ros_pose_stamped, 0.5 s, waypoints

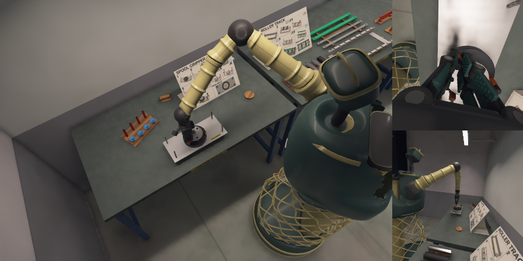R 731 13 981, 0 -1 -100, 66 -75 1, 11. Base. Camera 274 723 2289, 27 -49 -83, -93 -34 -11
pose: {position: {x: 0.7312, y: 0.0130, z: 0.9810}, orientation: {x: 0.936, y: 0.353, z: -0.001, w: 0.004}}
gripper: {position: 0.0110}
base: {forward: 0.0000, left: 0.0000, turn_left: 0.000}

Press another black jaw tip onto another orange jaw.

pose: {position: {x: 0.7312, y: 0.0125, z: 0.9653}, orientation: {x: 0.936, y: 0.353, z: 0.000, w: 0.004}}
gripper: {position: 0.0002}
